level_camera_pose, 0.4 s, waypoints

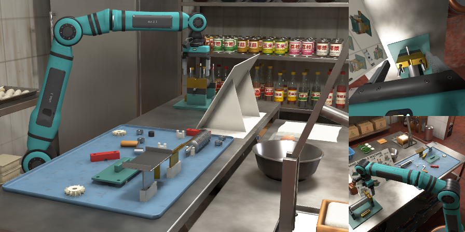R 98 323 2067, 1 100 0, -93 1 37, 96. Base. Camera 495, 0 25 97, 100 0 0
R525581767501600500407501537096 B500500500

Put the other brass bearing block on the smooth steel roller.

R517581728504600500418504557099
